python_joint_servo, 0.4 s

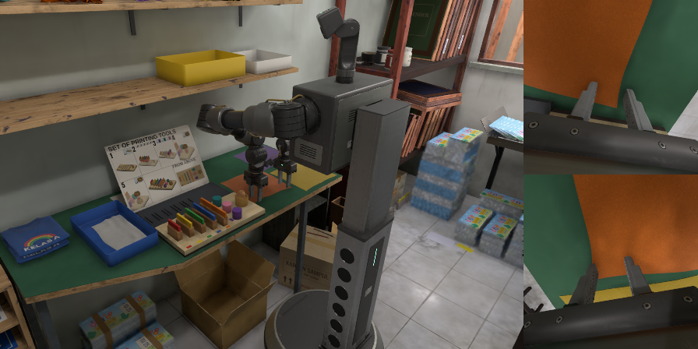R joints 77 13 -117 106 -64 -21 91, 394 -114 19, 0 0 -100, 100 0 0, 40. L joints 79 7 -121 103 -60 -17 -85, 396 78 19, 0 0 -100, -100 0 0, 40. Torso joints 821. Base. Camera -669 1124 895, 62 -63 -46, -71 -71 2
right.servo_j([1.342, 0.232, -2.050, 1.851, -1.115, -0.359, 1.589])
right.gripper.move(0.040)
left.servo_j([1.385, 0.114, -2.116, 1.797, -1.052, -0.304, -1.486])
left.gripper.move(0.040)
torso.move(0.821)
base.move(0.000, 0.000, 0.000)

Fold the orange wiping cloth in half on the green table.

right.servo_j([1.386, 0.253, -2.021, 1.829, -1.131, -0.292, 1.554])
left.servo_j([1.431, 0.119, -2.091, 1.754, -1.068, -0.228, -1.531])
